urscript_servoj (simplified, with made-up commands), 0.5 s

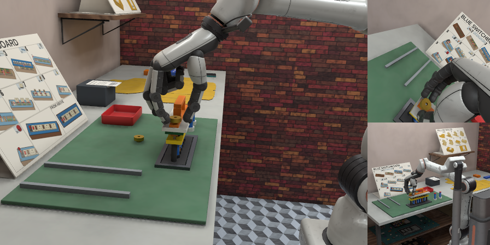R joints -8 -13 98 -16 69 -23, 541 102 132, -1 1 -100, 98 20 -1, 28, tips 22 41 177, 33 90 178, 9 91 178, -14 59 83, -31 58 75. Torso joints 196. Base. Camera 439 895 368, 10 -95 -30, -99 -12 4
servoj([-0.1455, -0.2332, 1.7142, -0.2868, 1.2087, -0.3928])
rq_move(202)
set_thumb([0.022, 0.041, 0.177])
set_index([0.033, 0.090, 0.178])
set_middle([0.009, 0.091, 0.178])
set_ring([-0.014, 0.059, 0.083])
set_little([-0.031, 0.058, 0.075])
set_torso([0.196])
set_base([0.000, 0.000, 0.0000])

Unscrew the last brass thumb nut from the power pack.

servoj([-0.3858, -0.1749, 1.6628, -0.9302, 1.4795, 0.5031])
rq_move(200)
set_thumb([0.021, 0.041, 0.177])
set_index([0.033, 0.091, 0.178])
set_middle([0.009, 0.092, 0.178])
set_ring([-0.014, 0.056, 0.092])
set_little([-0.030, 0.056, 0.081])
